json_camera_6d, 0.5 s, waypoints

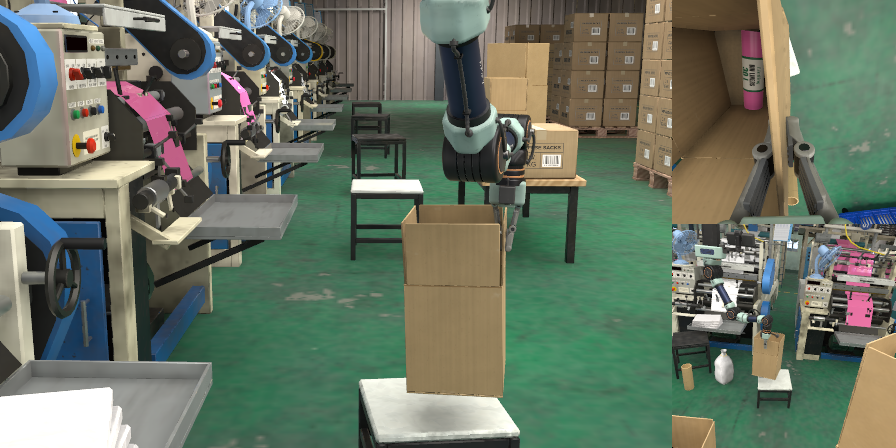R 350 40 1701, -2 98 20, 97 6 -21, 4. Base. Camera 1017, 0 -98 -20
{"arm": {"position": [0.350, 0.040, 1.701], "rotation": [0.222, -0.189, 0.956, 0.975, 0.062, -0.215], "gripper": 0.004}, "base": [0.000, 0.000, 0.000]}

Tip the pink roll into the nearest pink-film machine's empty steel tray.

{"arm": {"position": [0.360, -0.022, 1.709], "rotation": [-0.144, -0.203, 0.968, 0.989, 0.002, 0.147], "gripper": 0.000}, "base": [0.000, 0.000, 0.000]}
